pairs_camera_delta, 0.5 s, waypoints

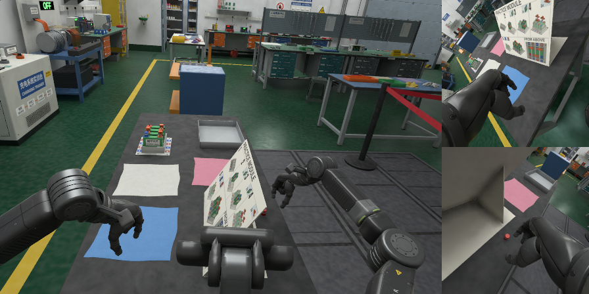R 208 191 1031, -30 89 33, -35 -43 83, 29, tips 15 16 125, 15 76 126, 6 44 74, -10 40 66, -22 39 60. L -220 224 671, -7 90 44, -42 37 -83, 27, tips 15 -18 125, 15 -76 125, 6 -44 74, -10 -40 66, -22 -39 60. Base. Camera 1513, 8 -90 -44

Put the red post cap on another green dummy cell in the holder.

R: position x=-24 y=+17 z=+59 rotation rx=+0.0 ry=+0.0 rz=+1.0 grip=-6 thumb thumb_x=+0 thumb_y=+4 thumb_z=+0 index index_x=+0 index_y=-3 index_z=+0 middle middle_x=+0 middle_y=+0 middle_z=+0 little little_x=+0 little_y=+0 little_z=+0 | L: position x=-1 y=+0 z=+0 rotation rx=+0.0 ry=+0.0 rz=+0.0 grip=-1 thumb thumb_x=+0 thumb_y=+0 thumb_z=+0 index index_x=+0 index_y=+0 index_z=+0 middle middle_x=+0 middle_y=+0 middle_z=+0 ring ring_x=+0 ring_y=+0 ring_z=+0 little little_x=+0 little_y=+0 little_z=+0 | base forward=+0 left=+0 turn_left=+0.0
